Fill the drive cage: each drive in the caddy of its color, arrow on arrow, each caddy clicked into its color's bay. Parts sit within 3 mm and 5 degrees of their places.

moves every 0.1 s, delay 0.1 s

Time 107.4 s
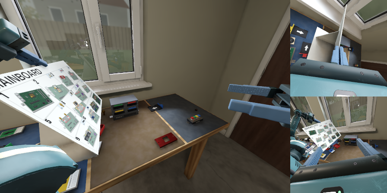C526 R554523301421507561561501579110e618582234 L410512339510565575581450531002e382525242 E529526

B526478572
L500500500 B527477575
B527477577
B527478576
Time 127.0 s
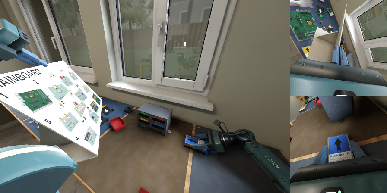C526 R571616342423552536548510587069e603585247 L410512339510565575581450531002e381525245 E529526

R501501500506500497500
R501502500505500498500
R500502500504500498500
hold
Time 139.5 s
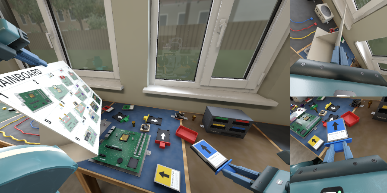C526 R573592295464559572590500544027e627572189 L410512339510565575581450531002e381525245 E529526

B494518496
B495516496
B495513497
B496511497
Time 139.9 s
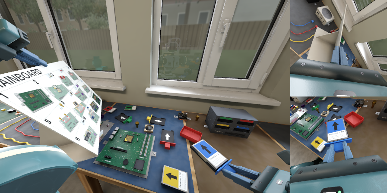C526 R573592294464559572590500544027e627572189 L410512339510565575581450531002e381525245 E529526

B497509498
B498507498
B498505499
hold
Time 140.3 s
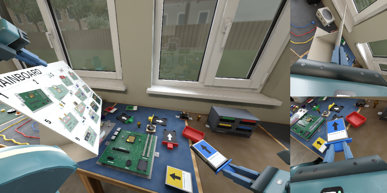C526 R573592294464559572590500544027e627572189 L410512339510565575581450531002e381525245 E529526

hold
hold
E498500
E483504
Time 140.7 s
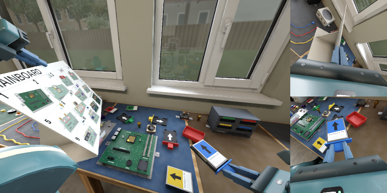C526 R573592295464559572590500544027e627572190 L410512339510565575581450532002e381525245 E529526

E455510
E421517
E390523
E371528
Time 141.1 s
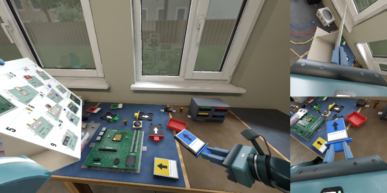C529 R551590312446559560574500567027e632571226 L381511309489565575569450553002e380523210 E513529

E363529
E371528
E392523
E424517
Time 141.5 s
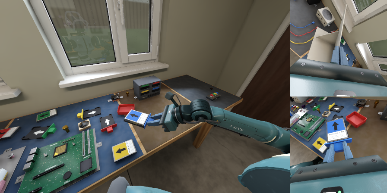C536 R496587325422559521526500596027e611568296 L355508231450565558530450582002e407520148 E480536

hold
hold
hold
hold
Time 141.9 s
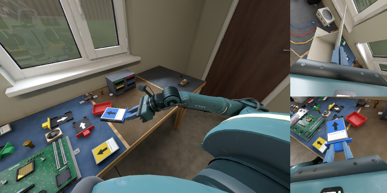C538 R482586323420559510512500599027e600567311 L356507210442565550518450585002e419519135 E472538

hold
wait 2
R502501507500502501500
R504503516500505502500
R506505529500508502500
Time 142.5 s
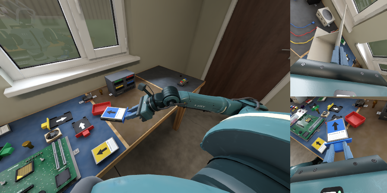C538 R483587327420558512516501599027e600567311 L356507210442565550518450585002e419519135 E472538

R508508540501511503500
R509509545501513503500
R510509546501514503500
R510509547501514503500
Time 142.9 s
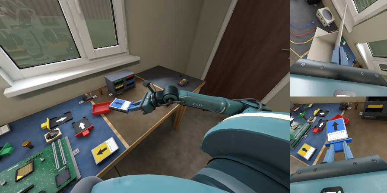C538 R487591346422556528534500594027e601568309 L356507210442565550518450585002e419519135 E472538

R510510548501514503500
R510509547502514503500
R511509547502514503500
R511509547502514503500
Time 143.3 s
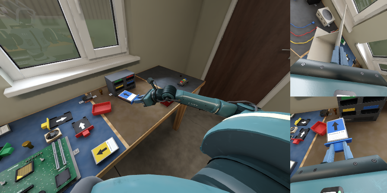C538 R491596367428552545553500585027e598572309 L356507210442565550518450585002e419519135 E472538

R511509547502513503500e488510504
R511508546502513503500e486510505
R510507542502513502500e485512504
R508505532502510502500
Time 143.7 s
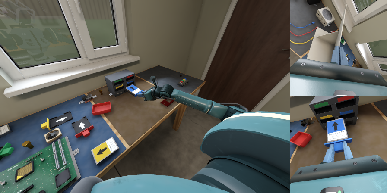C538 R496600387437549560569500572027e592577311 L356507210442565550518450585002e419519135 E472538

R505503520502506501500
R503501510
hold
hold
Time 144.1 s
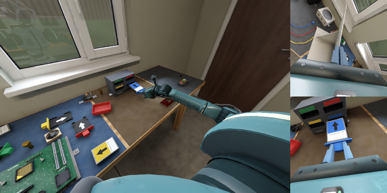C538 R498601392440548564573500569027e590579311 L356507210442565550518450585002e419519135 E472538

hold
hold
R500498502500499499500
R500497505498497497500
R500496509496494495500
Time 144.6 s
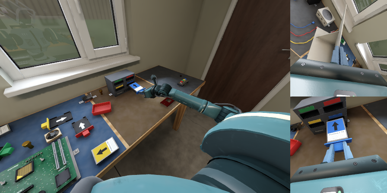C538 R498601393440551562571499570027e590577313 L356507210442565550518450585002e419519135 E472538

R500495511495493494500
R500495509496494495500
R500496506498496497500
R501497503
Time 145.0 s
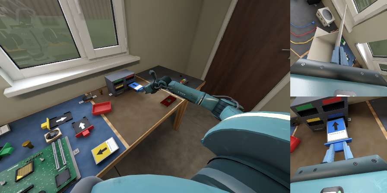C538 R498599397439559553565499576027e587572318 L356507210442565550518450585002e419519135 E472538

hold
hold
R500499500500499501500
hold
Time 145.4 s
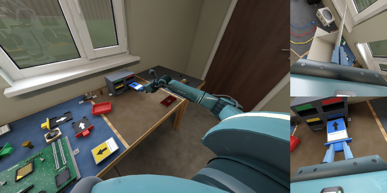C538 R498599397439560552564499577027e586572318 L356507210442565550518450585002e419519135 E472538

R499499502
R497499503500499500500
R496499504
R497499504
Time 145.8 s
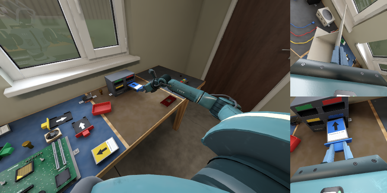C538 R497599399438560551563499578027e585572319 L356507210442565550518450585002e419519135 E472538

R497499503
R497499503
R497499503
R500499500
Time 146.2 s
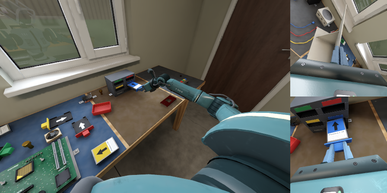C538 R496599400439561551563499578027e583572320 L356507210442565550518450585002e419519135 E472538

hold
hold
hold
hold
hold
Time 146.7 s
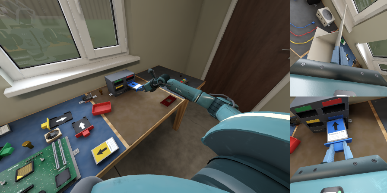C538 R496599400438560551563499577027e584572320 L356507210442565550518450585002e419519135 E472538

R501499499
R501500499
R501501499500500500500
R500502500499500499500
R500502500
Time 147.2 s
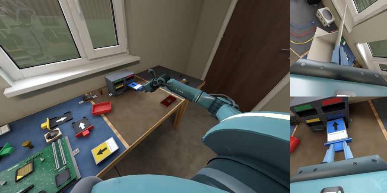C538 R496600399439561550563499578027e583572320 L356507210442565550518450585002e419519135 E472538

R500501500500500500500
hold
R500501500499500499500
hold
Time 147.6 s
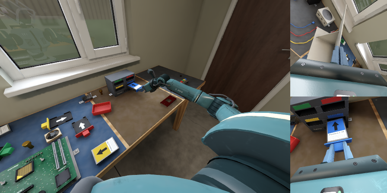C538 R496600400439562550563499578027e583572320 L356507210442565550518450585002e419519135 E472538

hold
R501501500
R501500501500500500500
R502499502500500501500
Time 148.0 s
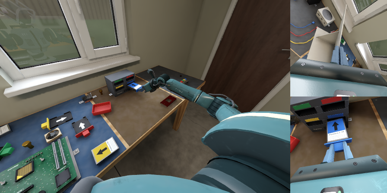C538 R496600400439561550563499578027e583572320 L356507210442565550518450585002e419519135 E472538

R503498503
R502498503
R500499503
R498500503501501501500
